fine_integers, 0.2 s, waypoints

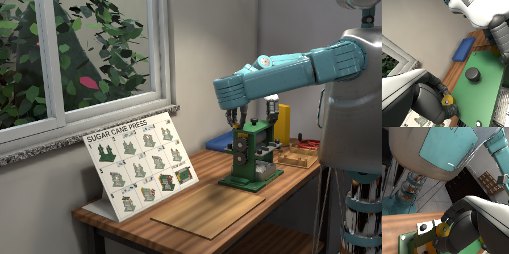R 395 -75 232, 0 0 -100, -66 75 0, 36, tips 15 21 124, 21 72 125, 4 72 125. L 460 77 233, 0 0 -100, -89 45 0, 21, tips 21 -29 123, 21 -66 125, 4 -64 124. Base. Camera -343 1433 647, 58 -77 -26, -80 -60 -2
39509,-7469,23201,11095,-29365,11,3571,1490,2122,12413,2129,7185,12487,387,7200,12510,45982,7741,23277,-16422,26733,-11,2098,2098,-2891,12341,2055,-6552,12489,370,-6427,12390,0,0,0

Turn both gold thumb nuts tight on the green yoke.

39487,-7515,23285,11134,-29330,-17,3578,1461,2097,12411,2084,7260,12484,432,7248,12468,46090,7803,23304,-17492,26050,20,600,1388,-4786,11747,2050,-5149,12089,477,-6108,12302,-5,-25,-1
